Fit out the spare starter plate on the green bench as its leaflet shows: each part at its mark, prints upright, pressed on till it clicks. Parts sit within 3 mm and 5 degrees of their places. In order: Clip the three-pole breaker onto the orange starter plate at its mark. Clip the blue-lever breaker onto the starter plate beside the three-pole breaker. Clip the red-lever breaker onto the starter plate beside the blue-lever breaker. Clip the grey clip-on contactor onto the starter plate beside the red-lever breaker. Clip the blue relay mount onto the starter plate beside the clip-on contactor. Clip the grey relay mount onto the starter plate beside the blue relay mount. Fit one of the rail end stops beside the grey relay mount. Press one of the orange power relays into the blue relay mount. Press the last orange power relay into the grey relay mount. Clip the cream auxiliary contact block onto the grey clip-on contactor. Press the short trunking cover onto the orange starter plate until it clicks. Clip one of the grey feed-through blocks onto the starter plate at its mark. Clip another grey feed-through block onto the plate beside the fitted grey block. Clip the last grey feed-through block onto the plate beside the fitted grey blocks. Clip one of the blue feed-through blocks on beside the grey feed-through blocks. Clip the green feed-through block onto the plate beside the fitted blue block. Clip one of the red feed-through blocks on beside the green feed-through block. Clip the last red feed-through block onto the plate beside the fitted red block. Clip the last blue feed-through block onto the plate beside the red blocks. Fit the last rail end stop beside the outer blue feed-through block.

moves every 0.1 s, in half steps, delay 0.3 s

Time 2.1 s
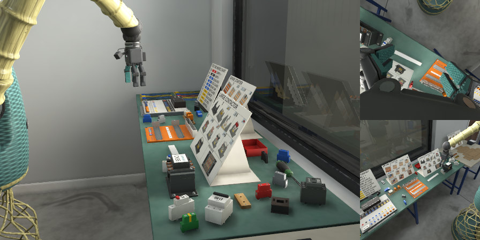C515 R453555604500600500461500592112e413449502

hold
R498500501
R497500503503500501500
R494500507505500502500e500500496
R489500509509500505500e499500494
R484500514512500508500e500500489
R481498517516500510500e502502486
R479498521518502511500e501502482
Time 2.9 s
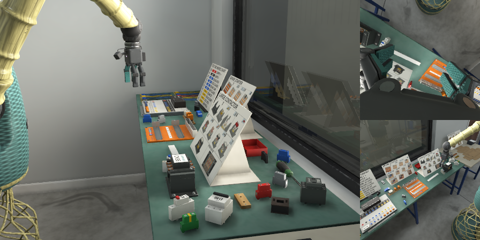C515 R452555605499600504461496592112e413449501

R477496526523502512500e502504479
R474492529527502512500e502504475
R475488533530504513500e503504472
R478484534533508514500e504506470
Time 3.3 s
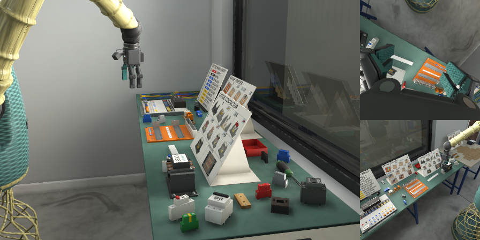C515 R447555610491598518462480590112e413449497

R481480535534510513500e503506468
R485474535536512512500e504506465
R490468535538514511500e505508463
R498464534540518510500e504510461
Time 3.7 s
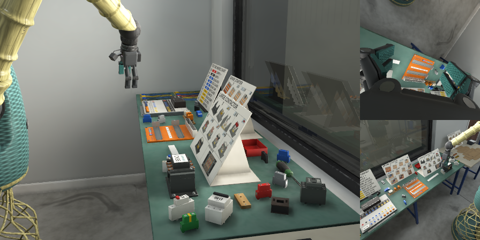C515 R442552617484590540469456585112e413450492

R509460529539522509500e503512459
R517460523536526508500e503512457
R525458517536530506500e504512454
R535462508534534507500e504514454
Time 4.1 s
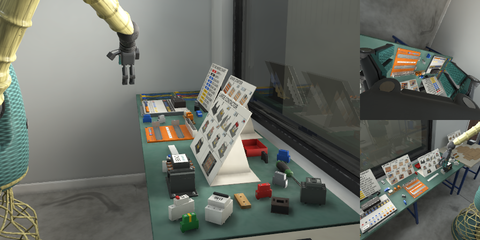C515 R442544624484574566484433572112e413451484

R545466497529538506500e503514453
R552476485524542505500e501516453
R557482472519544503500e501516453
R559494460513546505500e501516453
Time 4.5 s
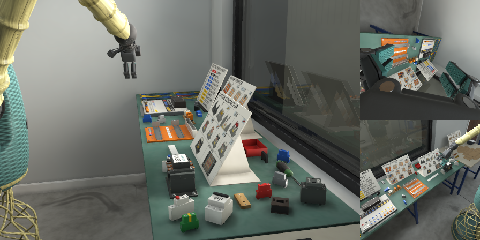C515 R449536626500555583503417555112e414454475

R558504449509546505500e501518453
R557518437501546506500e499520454
R550530427494544507500e497518455
R544538418489542509500e498518457
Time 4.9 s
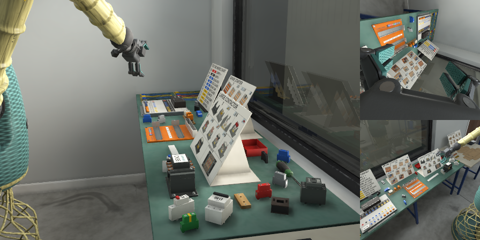C515 R462534618527546584523412541112e414457465

R536546414485540511500e498520457
R529554408481538515500e497520460
R519558406478534519500e498520461
R511560407479532522500e500518465
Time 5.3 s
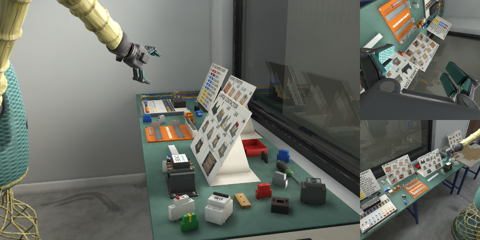C515 R472542600547554569541417537112e414462455

R503562409479532527500e501518469
R496564409479532531500e500520471
R488562411480534533500e502520475
R480556417481534535500e504520479
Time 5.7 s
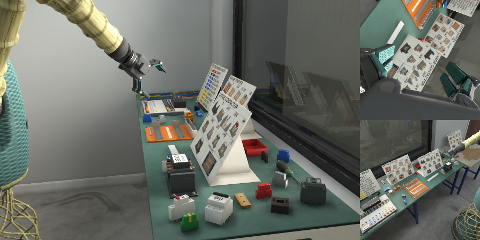C515 R475555580551571548563431535112e414467446

R473552422482532537500e504518480
R470548428483532536500e504516485
R466540434484532533500e505514487
R463534442484528533500e506514489
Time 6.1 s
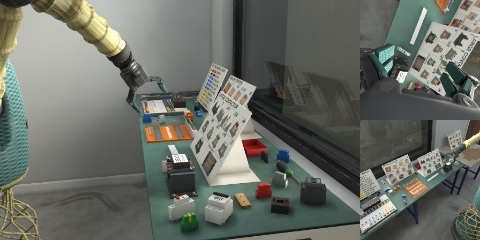C515 R471568561539588526586455525112e414472440

R462528451485524531500e505514491
R466522458486522528500e505512491
R468516464489520525500e504510494
R471512469490516522500e504506494
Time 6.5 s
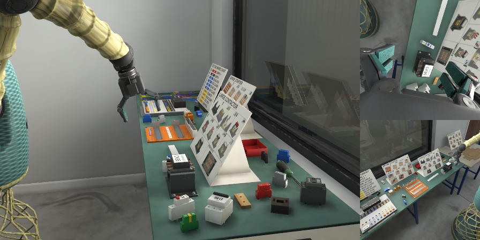C515 R463576548520597511597479509112e415476436

R474508477492512517500e503506497
R479504483493510514500e503504497
R486502489496506511500e502504499
R493502494498504505500e503502501
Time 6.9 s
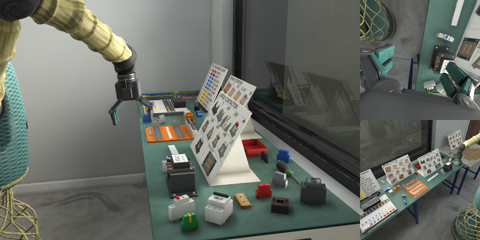C515 R456579541505600503600495498112e415478434

Re501500502
R498500501498500501500
hold
hold
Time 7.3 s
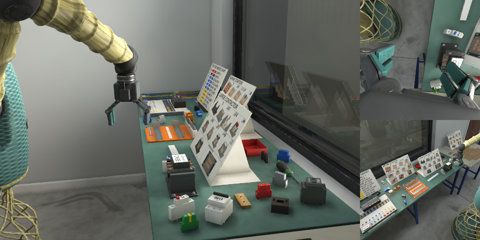C515 R454580539500600501600500494112e416479434

B500500499
B500500491
B500500477
R499498498 B500500467
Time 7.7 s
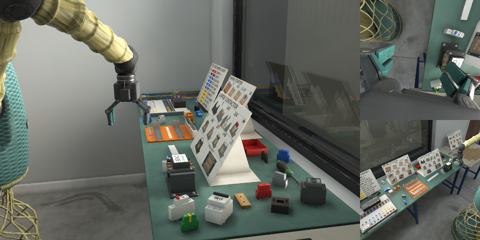C515 R454580539500600500600500494112e416478434

R498498496 B500500470
B501500485
R501500506 B507500497
B519500501
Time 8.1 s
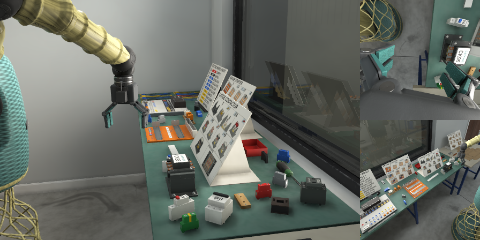C515 R453579527500600500599500487112e406478425

R503502503 B532500500
B544500500
B553500500
B559500500
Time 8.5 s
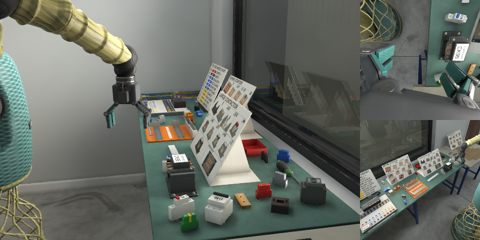C515 R459579529500600500599500486112e413478427

B562500500
B562500500
B558500500
B550500500
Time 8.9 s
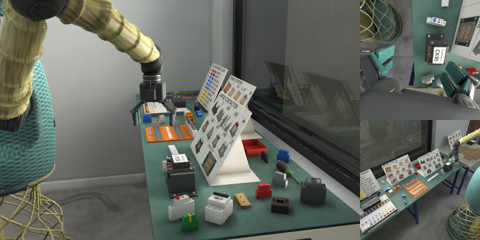C515 R483579537500600500599500486112e436478435

B540500500
B528500500
B514500500
hold
